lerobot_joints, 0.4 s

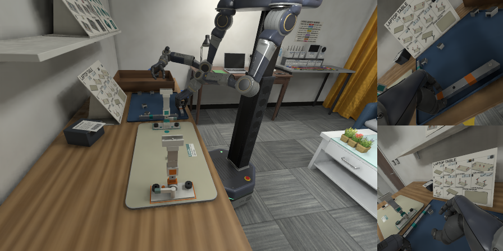R joints 45 21 -8 76 65 -88 -16, 491 -280 983, 1 81 -59, 100 0 1, 24, tips 15 20 124, 15 74 126, 6 43 74, -10 40 66, -21 39 59. L joints -3 24 -71 74 -11 -64 66, 408 -102 824, 1 0 -100, -97 23 -1, 5, tips 15 -32 124, 16 -60 125, 6 -43 72, -10 -40 64, -21 -39 57. Torso joints 709. Base. Camera 827 831 1298, -40 -77 -51, -90 43 5
{"right_j1.pos": 45.4, "right_j2.pos": 20.7, "right_j3.pos": -7.7, "right_j4.pos": 75.5, "right_j5.pos": 64.7, "right_j6.pos": -88.0, "right_j7.pos": -16.1, "right_grip.pos": 25, "right_thumb_x.pos": 14.7, "right_thumb_y.pos": 19.5, "right_thumb_z.pos": 124.3, "right_index_x.pos": 14.9, "right_index_y.pos": 74.3, "right_index_z.pos": 125.6, "right_middle_x.pos": 5.8, "right_middle_y.pos": 42.9, "right_middle_z.pos": 73.9, "right_ring_x.pos": -10.0, "right_ring_y.pos": 40.0, "right_ring_z.pos": 65.7, "right_little_x.pos": -21.3, "right_little_y.pos": 38.5, "right_little_z.pos": 59.0, "left_j1.pos": -2.9, "left_j2.pos": 24.0, "left_j3.pos": -70.9, "left_j4.pos": 73.6, "left_j5.pos": -11.2, "left_j6.pos": -63.7, "left_j7.pos": 65.7, "left_grip.pos": 5, "left_thumb_x.pos": 15.0, "left_thumb_y.pos": -32.0, "left_thumb_z.pos": 124.1, "left_index_x.pos": 16.3, "left_index_y.pos": -59.7, "left_index_z.pos": 125.4, "left_middle_x.pos": 6.2, "left_middle_y.pos": -43.4, "left_middle_z.pos": 72.0, "left_ring_x.pos": -9.8, "left_ring_y.pos": -40.0, "left_ring_z.pos": 63.6, "left_little_x.pos": -21.0, "left_little_y.pos": -39.2, "left_little_z.pos": 57.4, "t1.pos": 708.6, "forward.pos": 0.0, "left.pos": 0.0, "turn_left.pos": 0.0}

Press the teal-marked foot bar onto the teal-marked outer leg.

{"right_j1.pos": 39.4, "right_j2.pos": 23.1, "right_j3.pos": -12.7, "right_j4.pos": 76.3, "right_j5.pos": 62.5, "right_j6.pos": -84.3, "right_j7.pos": -29.0, "right_grip.pos": 11, "right_thumb_x.pos": 15.3, "right_thumb_y.pos": 30.6, "right_thumb_z.pos": 122.8, "right_index_x.pos": 15.5, "right_index_y.pos": 61.8, "right_index_z.pos": 123.7, "right_middle_x.pos": 6.2, "right_middle_y.pos": 43.4, "right_middle_z.pos": 73.5, "right_ring_x.pos": -10.1, "right_ring_y.pos": 40.5, "right_ring_z.pos": 64.7, "right_little_x.pos": -21.2, "right_little_y.pos": 39.0, "right_little_z.pos": 58.0, "left_j1.pos": 1.6, "left_j2.pos": 24.0, "left_j3.pos": -70.9, "left_j4.pos": 84.0, "left_j5.pos": -9.2, "left_j6.pos": -71.4, "left_j7.pos": 59.7, "left_grip.pos": 0, "left_thumb_x.pos": 19.0, "left_thumb_y.pos": -62.7, "left_thumb_z.pos": 110.4, "left_index_x.pos": 21.7, "left_index_y.pos": -29.2, "left_index_z.pos": 109.9, "left_middle_x.pos": 6.3, "left_middle_y.pos": -43.6, "left_middle_z.pos": 67.4, "left_ring_x.pos": -9.7, "left_ring_y.pos": -39.9, "left_ring_z.pos": 58.9, "left_little_x.pos": -20.4, "left_little_y.pos": -39.2, "left_little_z.pos": 54.6, "t1.pos": 709.2, "forward.pos": 0.0, "left.pos": 0.0, "turn_left.pos": 0.0}
